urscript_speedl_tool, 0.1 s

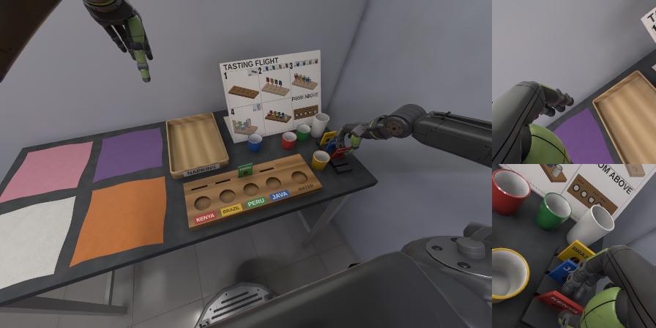R 350 482 473, 1 100 0, -23 0 97, 17, tips 15 31 124, 24 63 126, 6 63 125, -10 40 66, -21 40 59. L -226 180 443, 0 100 0, 31 0 -95, 96, tips 15 12 123, 21 -106 124, 4 -106 125, -13 -107 122, -28 -104 102. Base. Head -18 50. Camera 552, 0 77 64, 100 0 0

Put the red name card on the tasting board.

speedl(in_tool([0.000, 0.000, 0.000, 0.00, 0.00, 0.00]), a=5) # right
rq_move(214) # right
set_thumb([0.000, 0.014, 0.005]) # right
set_index([0.000, -0.029, 0.000]) # right
set_middle([0.001, -0.031, -0.001]) # right
set_ring([0.000, 0.000, 0.000]) # right
set_little([0.000, 0.000, 0.000]) # right
speedl(in_tool([0.000, 0.000, 0.000, 0.00, 0.00, 0.00]), a=5) # left
rq_move(0) # left
set_thumb([0.000, 0.000, 0.000]) # left
set_index([0.000, 0.000, 0.000]) # left
set_middle([0.000, 0.000, 0.000]) # left
set_ring([0.000, 0.000, 0.000]) # left
set_little([0.000, 0.000, 0.000]) # left
set_base([0.000, 0.000, 0.00])
set_head([0.00, 0.00])
